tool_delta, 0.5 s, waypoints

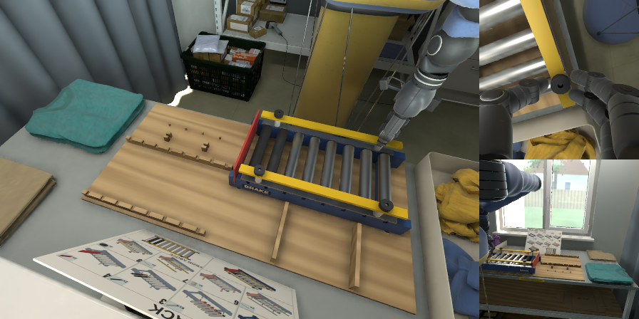R 419 516 462, 1 100 0, 65 0 76, 30, tips 0 -27 177, 15 25 178, -15 25 178. Base. Camera 653, 0 81 59, 100 0 0

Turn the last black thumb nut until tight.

R498501499500501388500t500500500i500500500m500500500 B500500500
